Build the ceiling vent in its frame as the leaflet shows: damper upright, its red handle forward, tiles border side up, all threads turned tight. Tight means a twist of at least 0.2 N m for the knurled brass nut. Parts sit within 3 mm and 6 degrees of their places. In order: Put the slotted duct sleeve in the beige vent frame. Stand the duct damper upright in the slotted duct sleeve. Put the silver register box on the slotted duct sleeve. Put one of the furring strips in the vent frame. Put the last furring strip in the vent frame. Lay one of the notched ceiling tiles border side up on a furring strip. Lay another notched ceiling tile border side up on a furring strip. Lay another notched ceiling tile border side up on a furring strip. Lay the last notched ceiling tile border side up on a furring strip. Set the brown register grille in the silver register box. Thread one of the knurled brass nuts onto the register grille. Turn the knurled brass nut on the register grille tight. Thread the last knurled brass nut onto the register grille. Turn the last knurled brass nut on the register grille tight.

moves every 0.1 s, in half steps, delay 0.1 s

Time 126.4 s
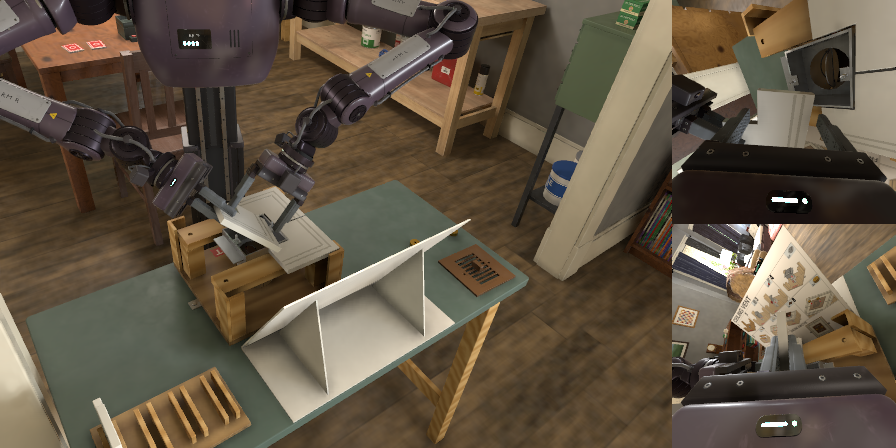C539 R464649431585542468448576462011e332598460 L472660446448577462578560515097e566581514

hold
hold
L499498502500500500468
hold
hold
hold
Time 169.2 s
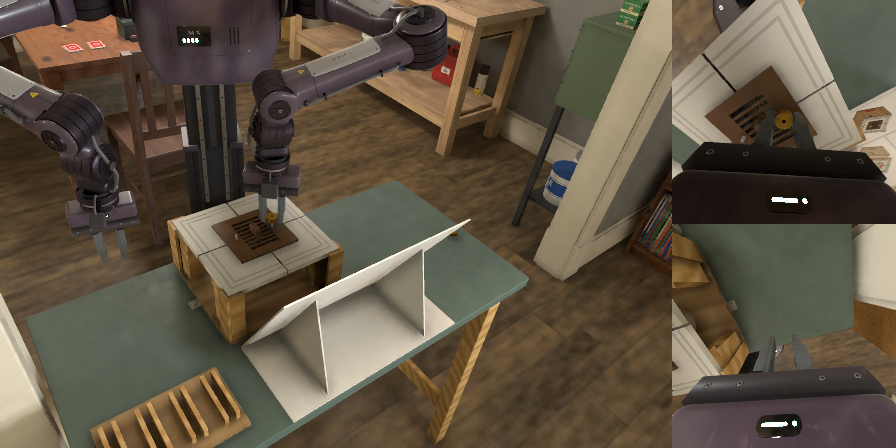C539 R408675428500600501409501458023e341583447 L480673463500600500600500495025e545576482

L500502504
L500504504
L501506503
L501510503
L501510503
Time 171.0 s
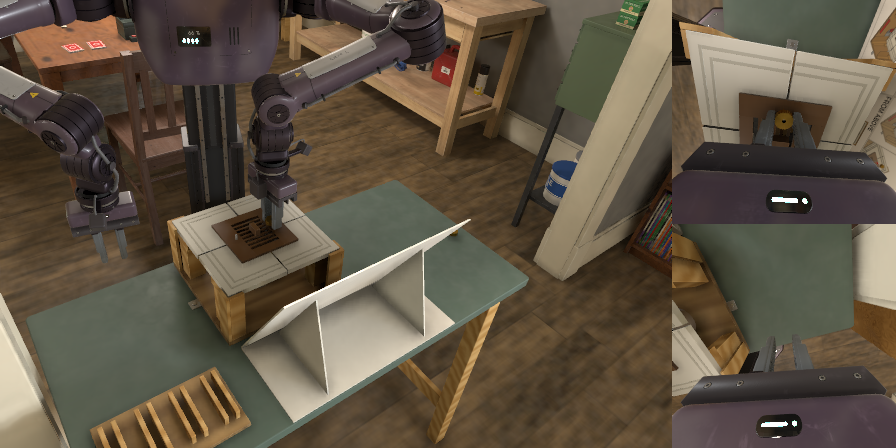C539 R408675428500600501409501458023e341583447 L480675463500600500547500412025e543572480

L501498503500616500500
L499498502500616500500e486472491
L499498502500616500500
L501500503500616500500e482470492
L501500503499616502500
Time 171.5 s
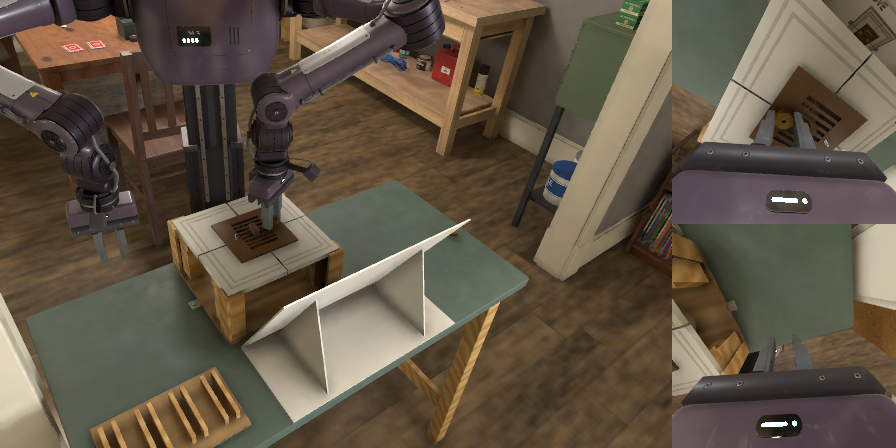C539 R408675428500600501409501458023e341583447 L480675463500600500450500413025e539566478

L501498503500616500500e493486497
L501498503500616500500
L501500503500614500500e495494497
L501498503500614500500e502504501
L501498503500616500500e500504500
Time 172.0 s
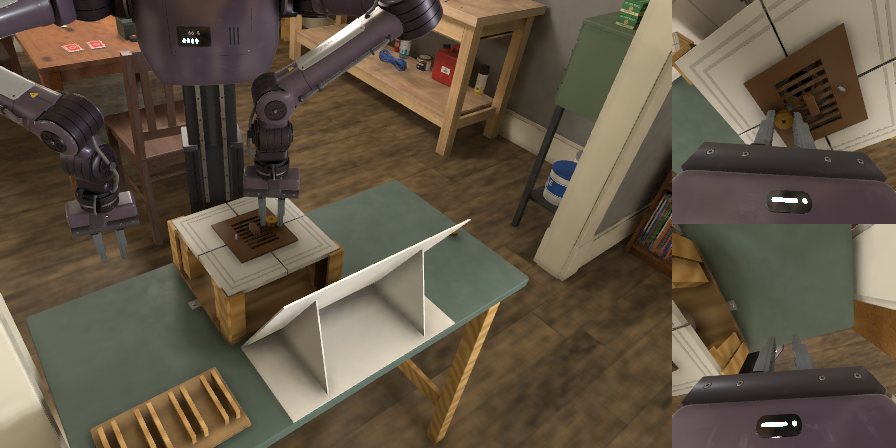C539 R408675428500600501409501458023e341583447 L480676463500600500400500506025e537561477

L501500503500616500500e500504500
L501498503500616500500e498500499
L501498503500616500500e500504500
L501500503500616500500
L501498503502616501500e500500500
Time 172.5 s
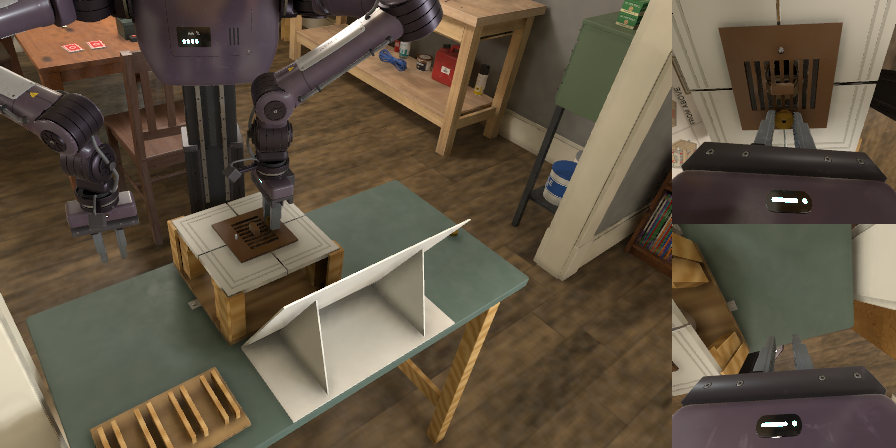C539 R408675428500600501409501458023e341583447 L480676463500600500472500596025e537561477

L501498503502614501500
L501500503499614502500e504504502
L501500503499616502500
L500498504502616501500
L500498504500608500500
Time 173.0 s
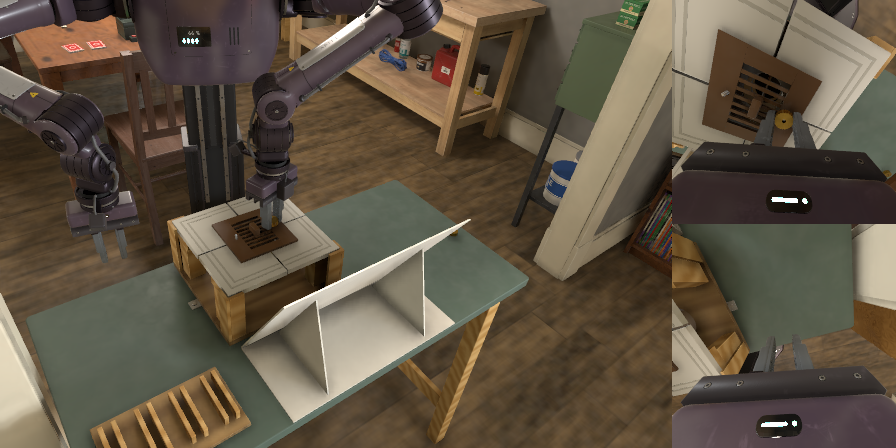C539 R408675428500600501409501458023e341583447 L480676463500600500574500568025e535559476

L499498502500566500500
L499498502500522500500
L501498503500504500500
hold
L501500503500500500511
L501500503500494500500
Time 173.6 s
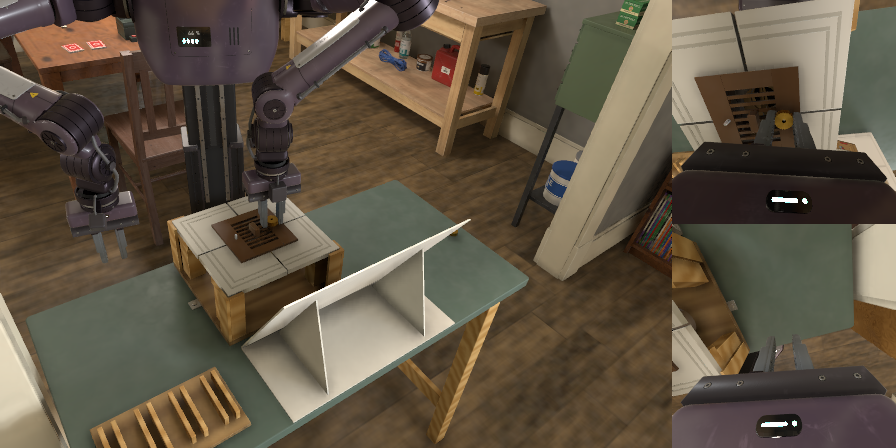C539 R408675428500600501409501458023e341583447 L480676463500600501590500543025e534557476

L501498503500482500500
L502498501500444500500
L502498501498404499500
L501500503498388499500
L501500503500384500500
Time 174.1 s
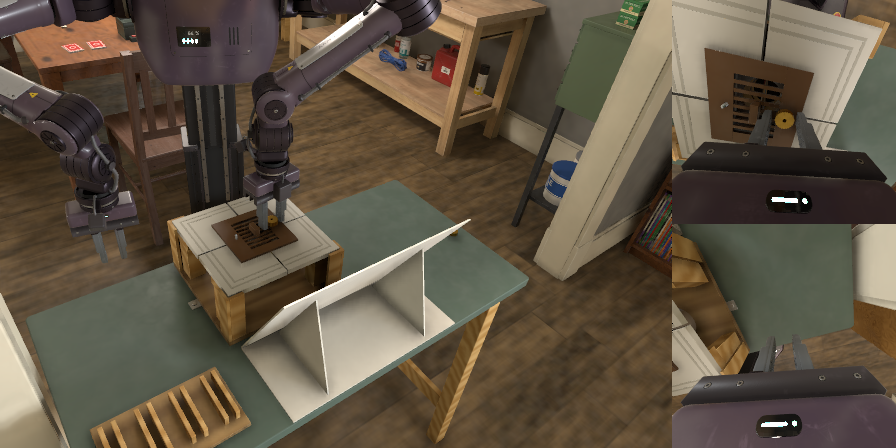C539 R408675428500600501409501458023e341583447 L480675463500600500565500576036e536560477

L501500503500384500500
L501500503500386500500
L501498503500386500500
L501498503500384500500e510524507
L501500503500384500500
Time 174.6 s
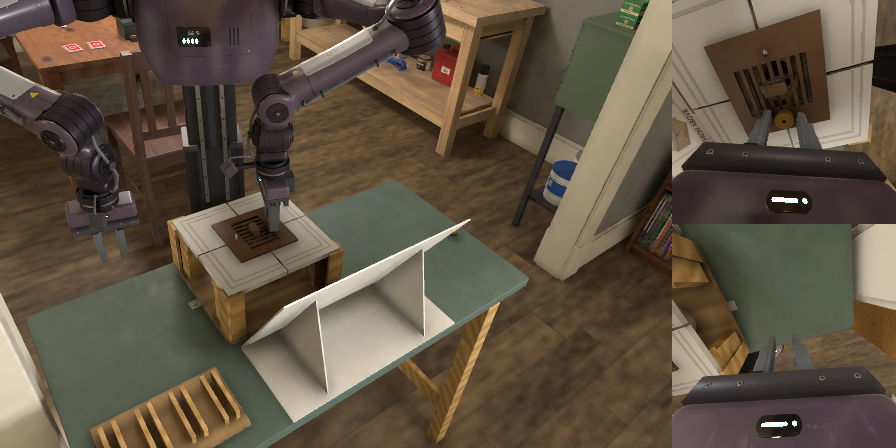C539 R408675428500600501409501458023e341583447 L480675463500600500451500587036e542570479

L501498503500384500500
L501498503498384499500
L500500504500386500500e505518504
L501500503500386500500
L499500502500384500500
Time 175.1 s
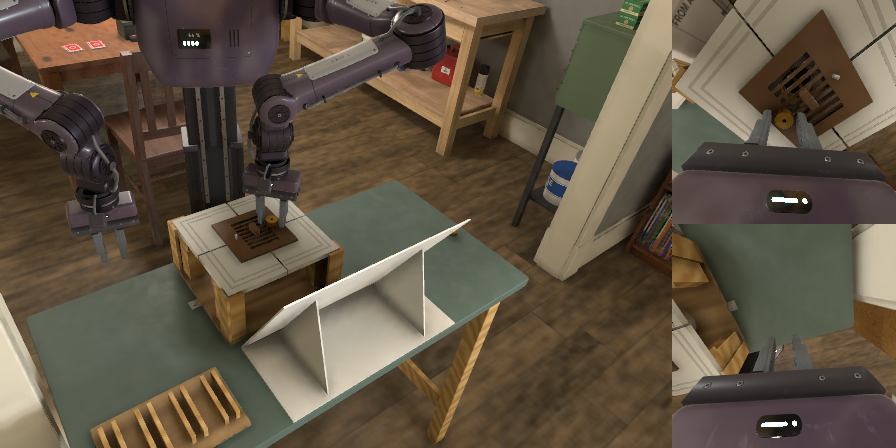C539 R408674428500600500409501458023e341583447 L480675463500600500400500495036e544576481

L501500503500384500500
L502498501500384500500e500498500
L501500503501386498500
L499500502501386498500e496510498
L500500504500384500500e501494498
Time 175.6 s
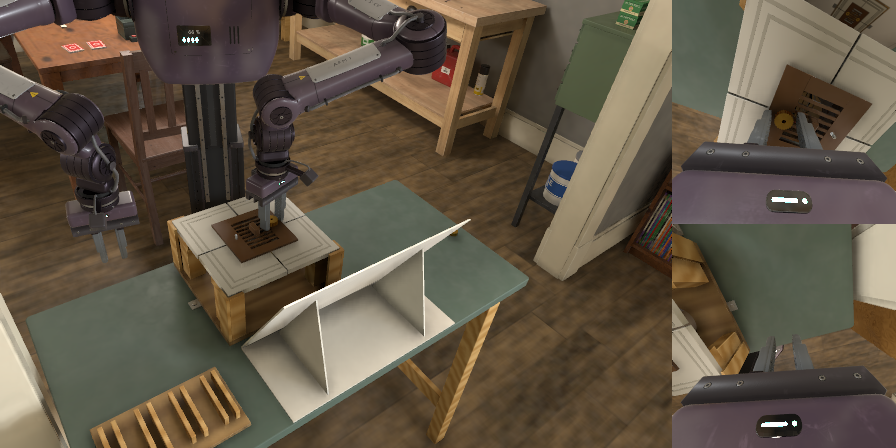C539 R408675428500600500409501458023e341582447 L480675463500600500450500413036e545579482

L501498503500384500500
L501498503500386500500e498500499
L501498503500384500500e501490498
L501498503500384500500
L501500503500384500500e500502500
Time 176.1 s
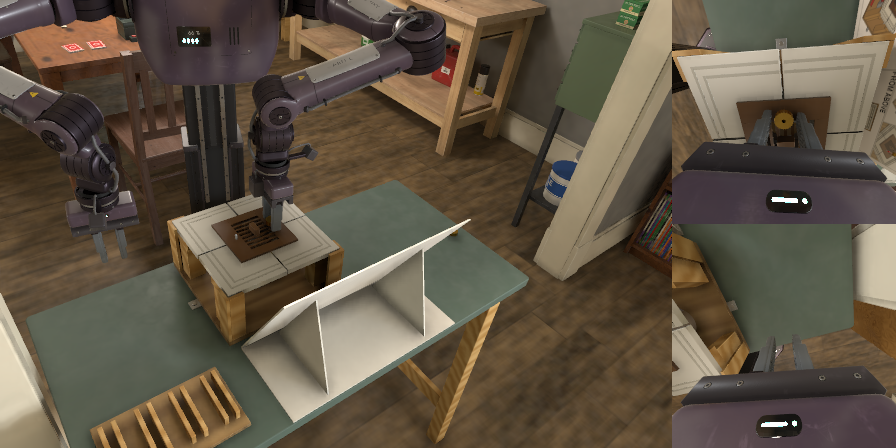C539 R408675428500600501409501458023e341583447 L480675463500600500565500424036e545579482

L501500503500384500500e496498498
L501498503500394500500
L501500503500434500500
hold
hold
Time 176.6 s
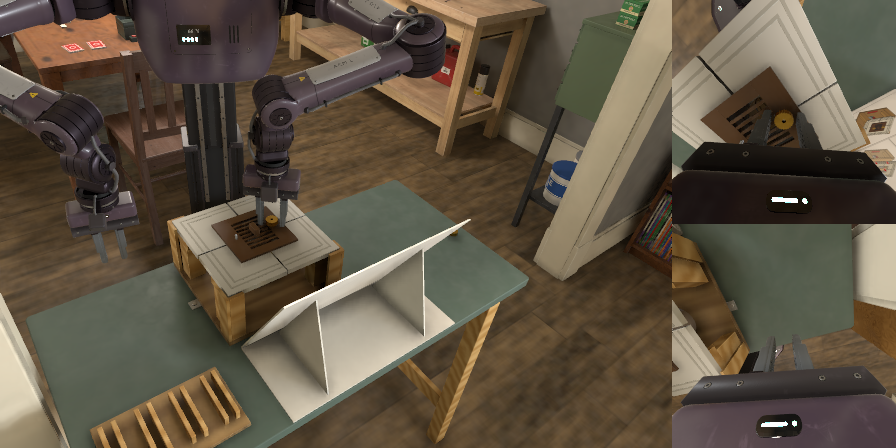C539 R408675428500600501409501458023e341582447 L480676463500600500600500499036e545580482

hold
L501498503500508500488
L501498503500522500500e495492496
L501498503500560500500
L499498502500596500500e495476491
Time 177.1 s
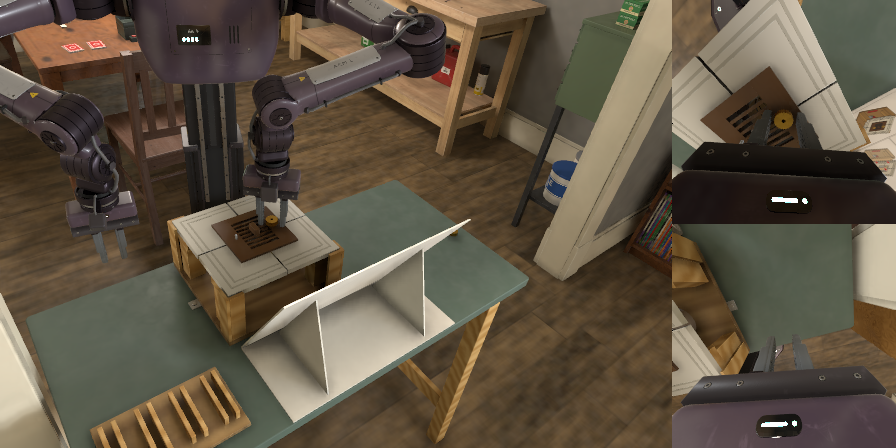C539 R408675428500600501409501458023e341582447 L480676463500600500600500491036e545579482

L499500502499610502500
L501500503500614500500
L501500503500616500500e491476491
L501500503500616500497
L501500503500614500500
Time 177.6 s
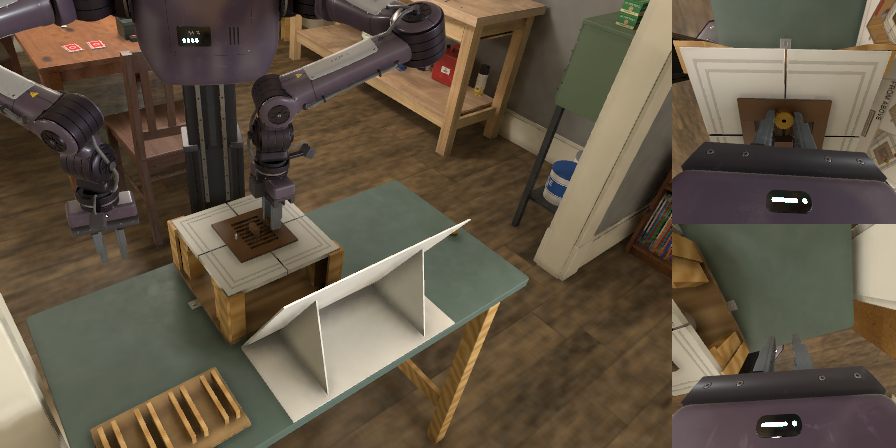C539 R408675428500600500409501458023e341582447 L480676463500600500533500406026e543572480

L501500503500614500500e488476492
L501500503499616502500
L501500503499616502500e484470492
L501498503500614500500
L501498503498614499500
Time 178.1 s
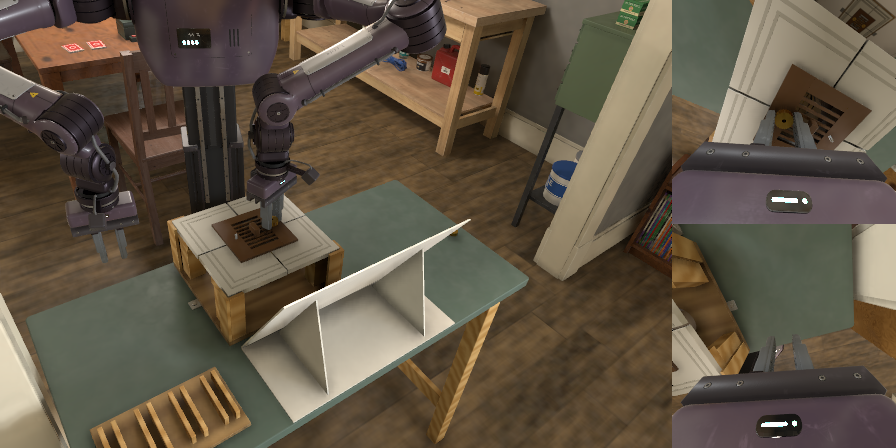C539 R408674428500600500409501458023e341583447 L480676463500600501431500428026e539564478

L499498502497616501500
L499498502500616500500e497492496
L501498503500614500500
L501500503500614500500e496500498
L501498503500616500500
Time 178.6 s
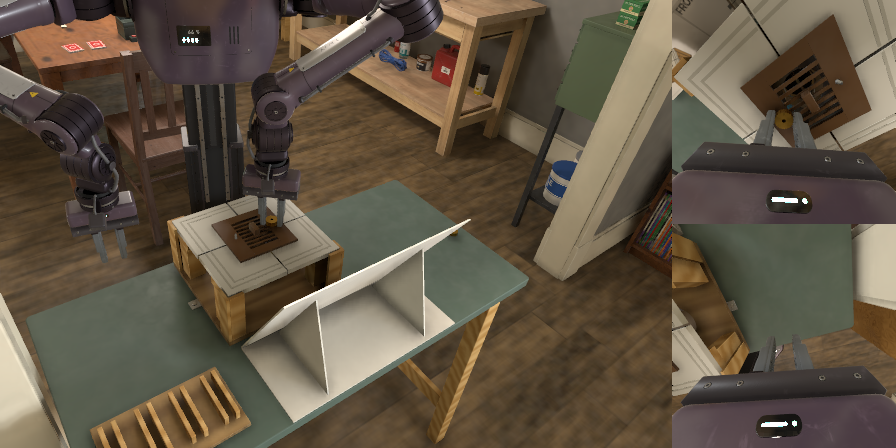C539 R408675428500600500409501458023e341582447 L480676463500600500402500519026e537561477

L499498502500616500500e502504501
L499498502500614500500
L501498503501614503500e505506503
L501498503502616501500
L500500504500614500500e503500499
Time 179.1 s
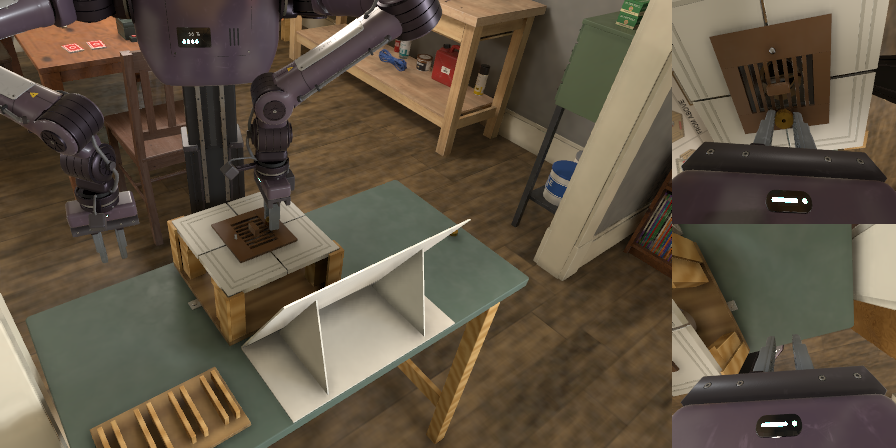C539 R408674428500600501409501458023e341583447 L480676463500600500484500599026e536561476

L500498504499614502500e504502502
L501498503500616500500
L501498503500616500500
L501498503500606500500
L501498503500566500500
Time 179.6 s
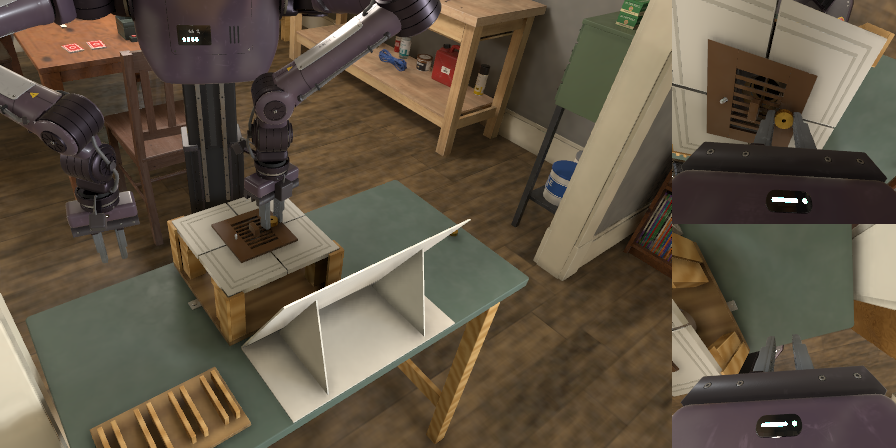C539 R408675428500600501409501458023e341582447 L480676463500600500574500567025e535558476

hold
hold
L501498503500500500500
hold
L501498503500498500511
L501498503500494500500
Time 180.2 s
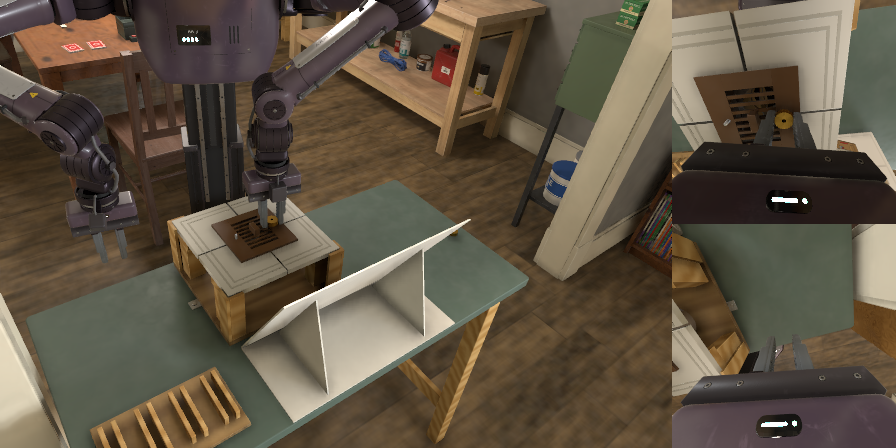C539 R408675428500600501409501458023e341582447 L480676463500600500590500543025e534556475

L501498503500482500500
L501498503500444500500
L501500503500404500500
L501500503500388500500
L501500503500386500500
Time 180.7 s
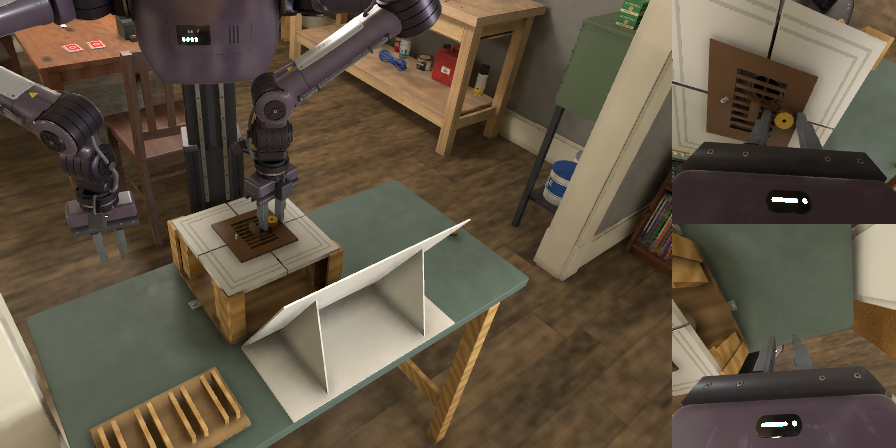C539 R408675428500600501409501458023e341582447 L480676463500600500547500588036e537562477

L501500503498384499500e513526506
L501500503498384499500
L501498503500384500500
L501498503500384500500
L501500503500386500500e509522504
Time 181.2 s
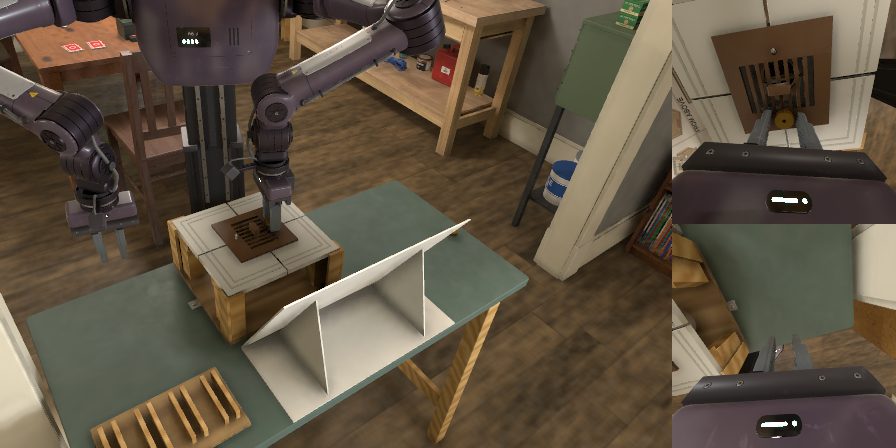C539 R408675428500600501409501458023e341583447 L480676463500600500450500587036e541568478

Re504498497 L501500503500386500500
L501500503498386499500
L501500503498384499500e510524507
L499496502500384500500
L501500503500384500500
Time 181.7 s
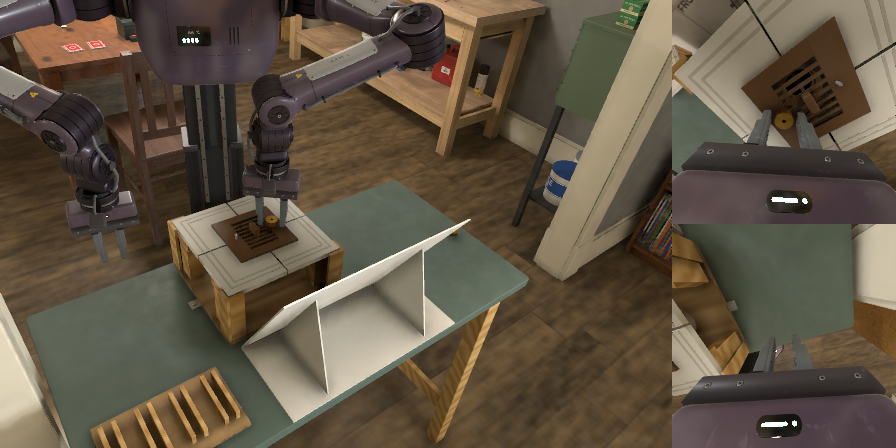C539 R408675428500600500409501458023e341582447 L480676463500600500401500483036e544576481

L501500503500386500500
L501500503500386500500e503512504
L501500503500384500500e497490496
L499498502500384500500
L501498503500386500500e499506502
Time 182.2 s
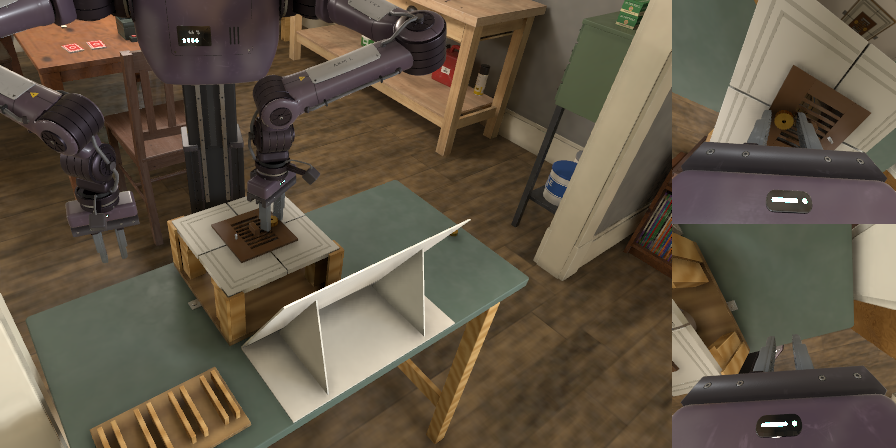C539 R408675428500600500409501458023e341583447 L480676463500600500461500408036e545578482

L503500504501386498500e497496496
L501498503500384500500
L499498502500384500500e499494497
L501500503500384500500
L501498503500386500500e499508502
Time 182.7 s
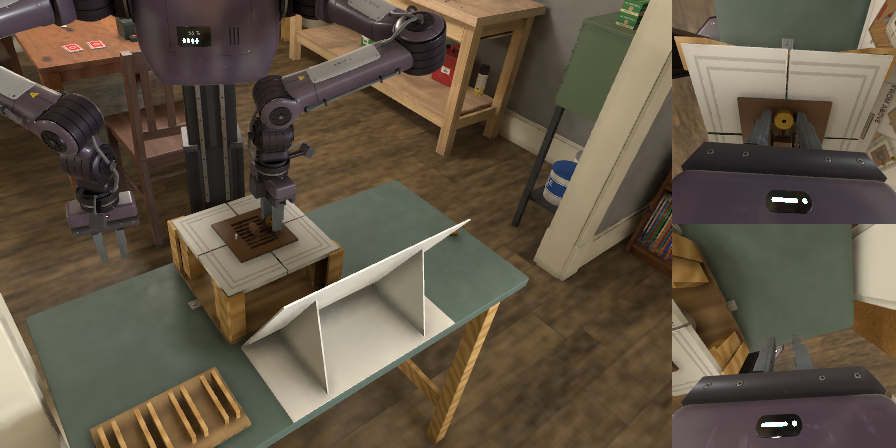C539 R408675428500600501409501458023e341583447 L480676463500600500565500424036e545578482

L501500503500386500500
L501500503500392500500
L501500503500434500500
L501498503500478500500
hold
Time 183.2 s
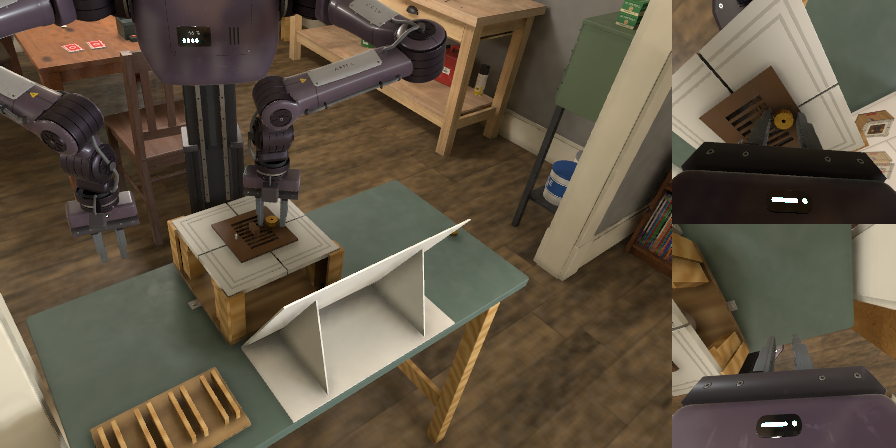C539 R408675428500600501409501458023e341583447 L480676463500600500600500498036e546582483

hold
L501500503500508500487
L501500503500522500500
L501498503500560500500e498484495
L501498503500596500500
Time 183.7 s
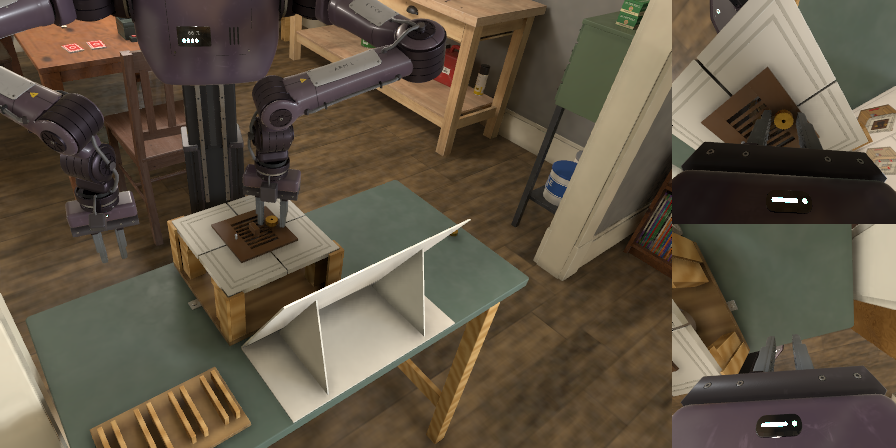C539 R408675428500600501409501458023e341583447 L480676463500600500597500476025e545581483

L499498502500612500500
L499498502500616500500e493474490
L499498502499616502500
L499498502500614500500
L501498503500614500500e491474491
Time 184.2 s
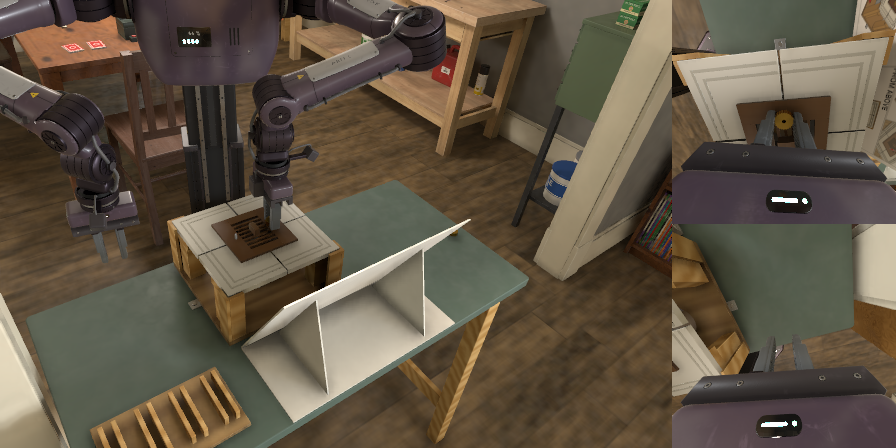C539 R408675428500600501409501458023e341583447 L480676463500600500523500403025e544575481

L501500503500616500500
L501498503500616500500
L499498502500614500500e488476492
L499500502499614502500
L500498504499616502500e484472492
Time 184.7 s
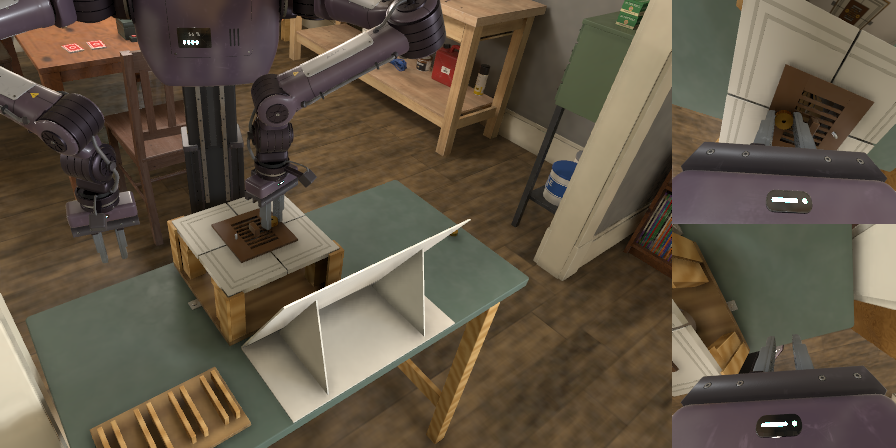C539 R408675428500600501409501458023e341584447 L480676463500600500423500436025e541568479

L500498504500616500500
L501498503500614500500
L501498503500614500500
L501498503500616500500e491488496
L501498503499616502500
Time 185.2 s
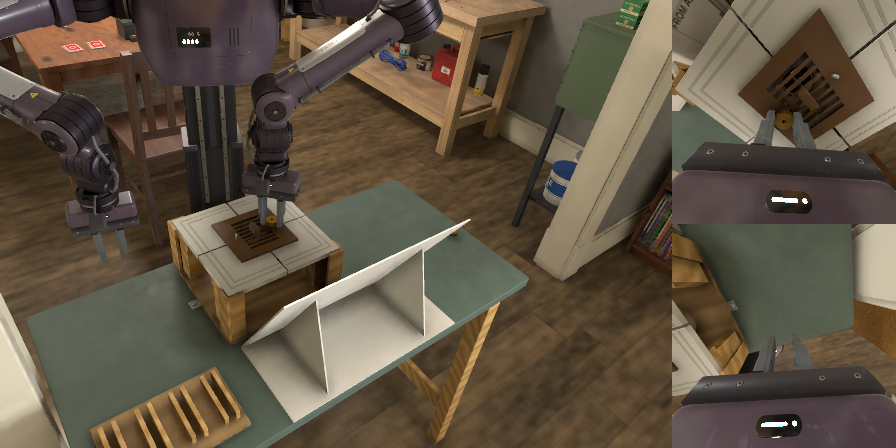C539 R408675428500600501409501458023e341583447 L480676463501600500408500540025e537562477

L501498503499614502500e504502502
L501498503500614500500
L501500503500616500500e500506500
L501498503500616500500
L501498503500614500500e500502500
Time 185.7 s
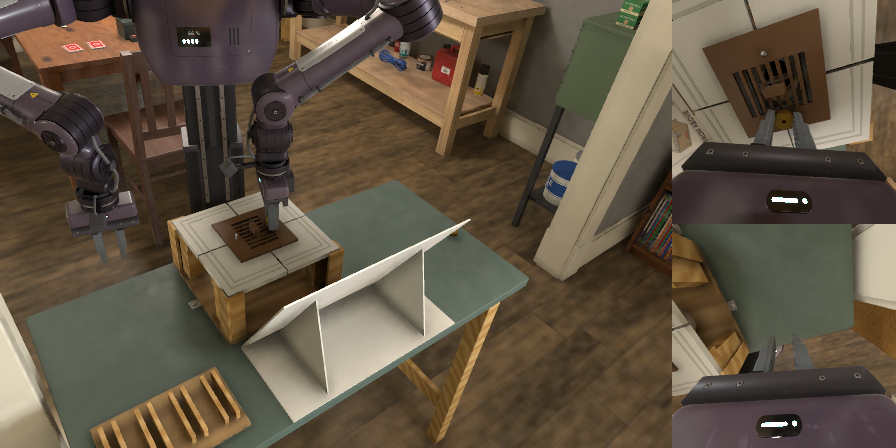C539 R408675428500600501409501458023e341583447 L480676463500600500484500599025e537562477

L501500503500614500500e504504500
L501500503500614500500
L499500502500616500500
L499500502500608500500
L499498502500566500500
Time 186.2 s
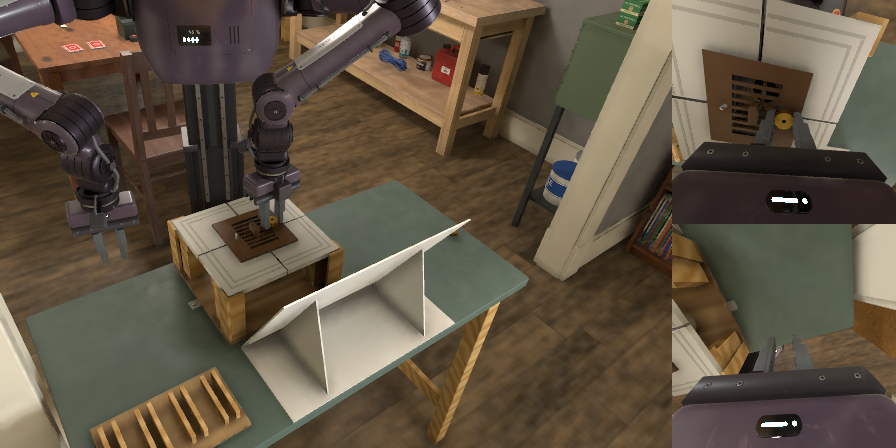C539 R408675428500600500409501458023e341582447 L480676463500600500586500551025e534558476

hold
hold
L501500503500500500500
hold
hold
L501498503500494500511
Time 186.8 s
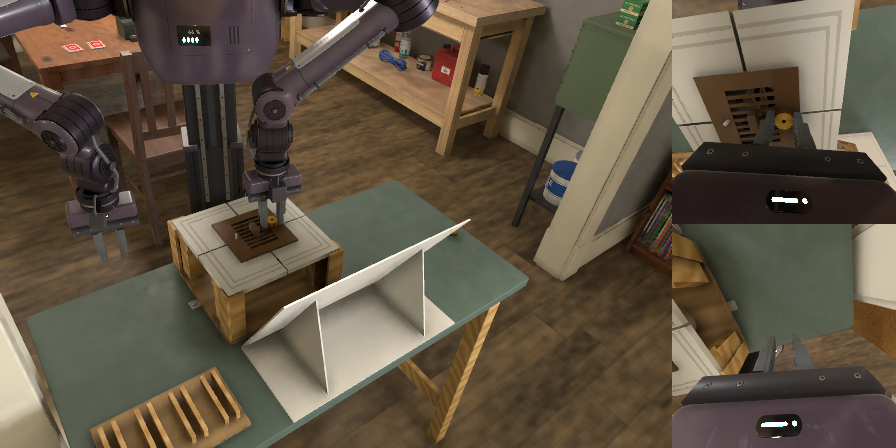C539 R408675428500600501409501458023e341582447 L480676463500600500591500542025e534557475

L501498503500480500500
L501498503500442500500
L501498503499404502500
L502500501500388500500e517526506
L501500503500386500500
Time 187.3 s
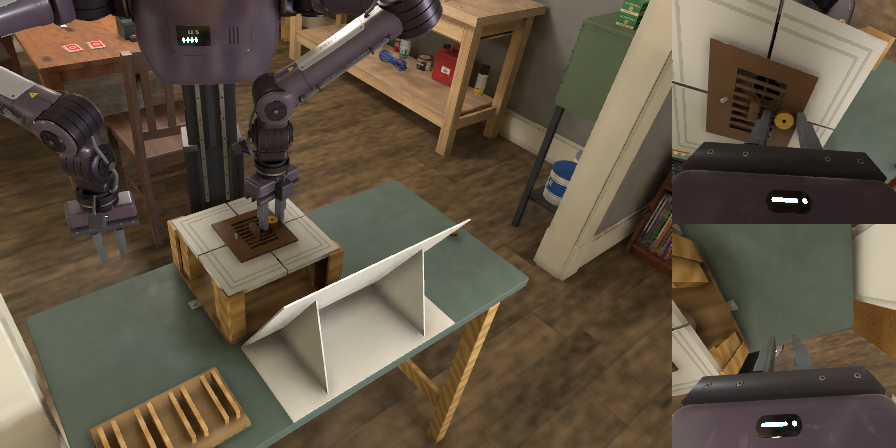C539 R408675428500600501409501458023e341583447 L480676463500600500546500589036e537562477

L499500502500386500500
L501500503500384500500
L501498503500384500500
L501498503498386499500e509524504
Re504502497 L501500503498386499500
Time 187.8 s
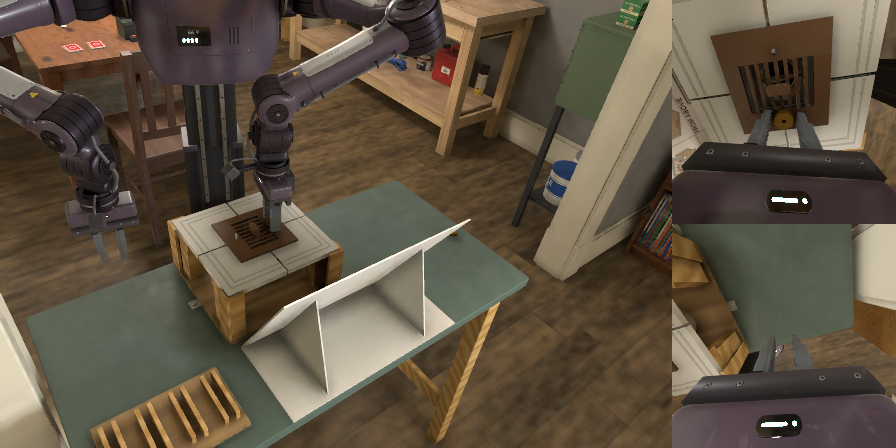C539 R408674428500600501409501458023e341582447 L480676463500600500441500581036e541570479

L501500503500384500500e508524506
L503500504500384500500
L501498503498386499500
L500500504500386500500
L501498503500384500500e504522506
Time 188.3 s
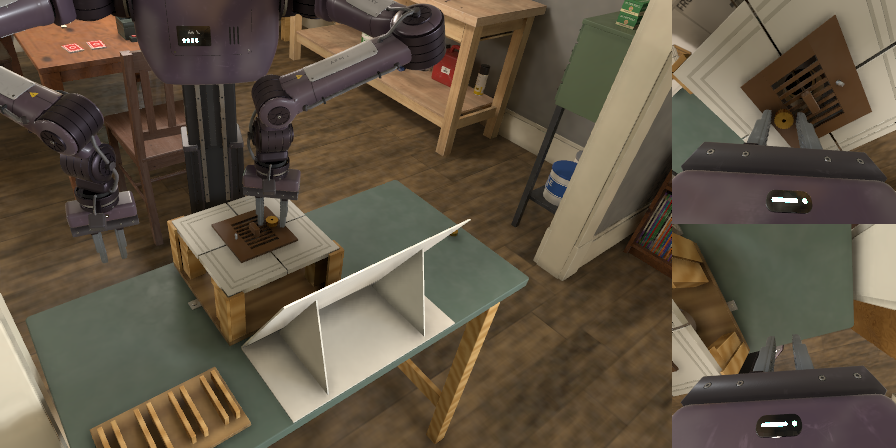C539 R408675428500600501409501458023e341582447 L480676463500600500400500495036e544575481

L501500503500384500500
L499500502500384500500e498504499
L501500503500384500500e495492496
L500498500500386500500
L501498503500386500500e500500500
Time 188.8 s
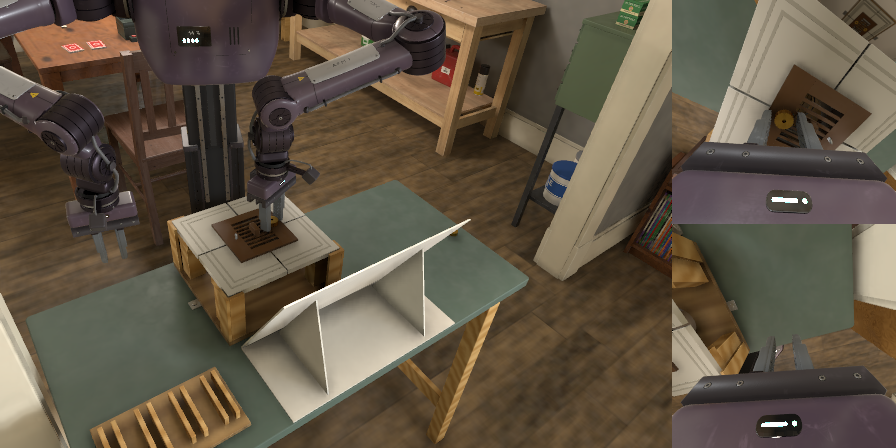C539 R408675428500600501409501458023e341583447 L480676463500600500461500408036e545578482

L501498503501386498500e497498496
L501498503500384500500
L501500503500384500500e498498499
L501500503500384500500e497492496
L499498502500384500500
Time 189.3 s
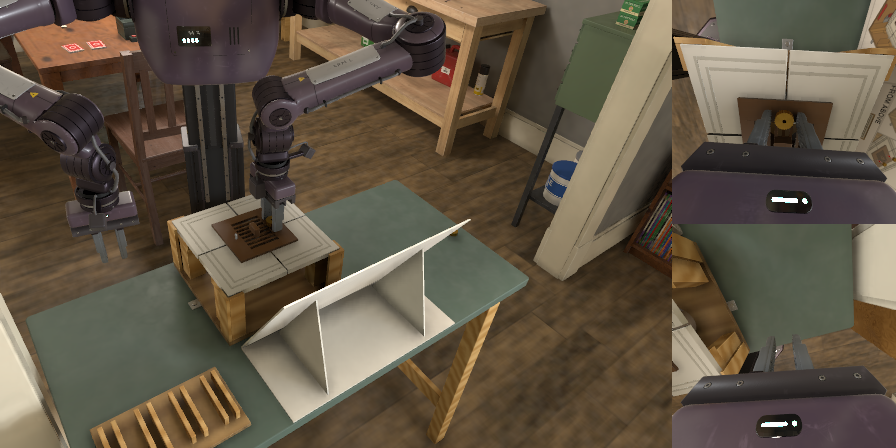C539 R408675428500600501409501458023e341583447 L480676463500600500573500432036e545579482

L500500504500386500500e504520506
L501500503500394500500
L501498503500434500500
L501498503500478500500
hold
